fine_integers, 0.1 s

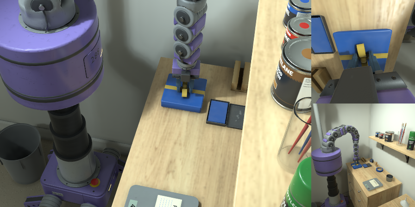R 438 141 49, 0 0 -100, -99 -16 0, 34. Camera 604 -936 1212, -16 63 -76, 97 25 0
43824,14113,4945,23924,-20334,66,3429

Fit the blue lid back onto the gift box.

43871,14145,6667,24002,-20402,34,3809
